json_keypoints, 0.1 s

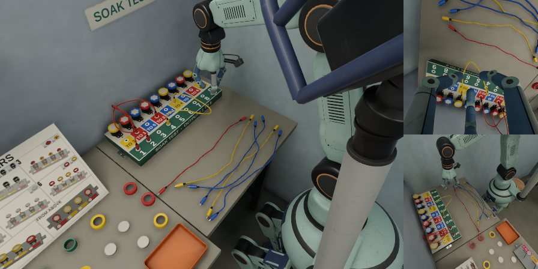R 440 -70 202, 1 -1 -100, 18 98 -1, 36, tips 0 -25 146, 23 13 146, -23 13 147. Base. Camera -1 489 781, 43 -49 -76, -77 -64 -3
{"arm": {"points": [439.3, -67.9, 321.7, 435.2, -96.9, 202.1, 445.2, -42.3, 201.4], "thumb": [0.0, -24.6, 146.4], "index": [22.7, 13.4, 146.4], "middle": [-23.0, 12.9, 146.6]}, "base": [0.0, 0.0, 0.000]}

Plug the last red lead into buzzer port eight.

{"arm": {"points": [418.7, -102.0, 286.8, 413.1, -131.8, 167.4, 424.8, -77.2, 166.3], "thumb": [0.0, -25.2, 146.3], "index": [22.5, 13.2, 146.1], "middle": [-23.1, 13.0, 146.7]}, "base": [0.1, 0.0, 0.000]}
